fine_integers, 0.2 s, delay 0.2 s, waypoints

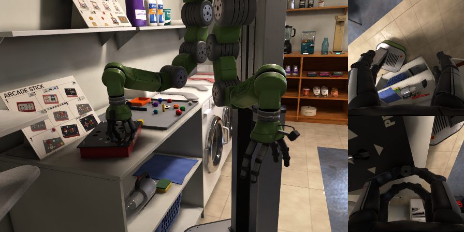R 479 76 71, -1 0 -100, -85 52 0, 18, tips 18 -17 146, 18 17 146, -18 6 142, -18 -5 142. L 86 440 75, 0 0 -100, 92 39 0, 126, tips 18 74 147, 18 -74 147, -18 -74 147, -18 74 147. Base. Camera 498 1123 477, -20 -93 -29, -97 22 -5
47895,7588,7148,15288,-27377,4,1791,1832,-1661,14616,1842,1730,14589,-1842,604,14152,-1842,-469,14156,8570,43976,7489,17413,26147,-17,12610,1842,7400,14658,1842,-7405,14655,-1842,-7405,14655,-1842,7408,14654,0,0,0

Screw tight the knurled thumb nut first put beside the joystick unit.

48704,6208,7170,1375,-31362,82,400,1845,303,13684,1842,-1060,13281,-1842,-823,13419,-1842,959,13416,8580,43947,7501,17417,26152,-3,12610,1842,7401,14657,1842,-7409,14653,-1842,-7409,14653,-1842,7409,14653,-31,59,3
